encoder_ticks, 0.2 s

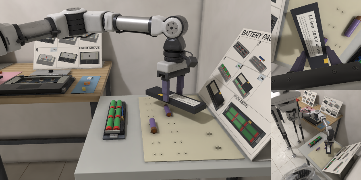R joints -51 99 95 77 80 86 22, 832 133 61, 1 0 -100, -74 -67 -1, 57. Torso joints 619. Camera 739 -548 340, -5 93 -35, 100 4 -2
1465,3174,3133,2927,2962,3031,2302,57,619

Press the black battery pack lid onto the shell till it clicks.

1402,3198,3137,3055,2943,3008,1942,44,619
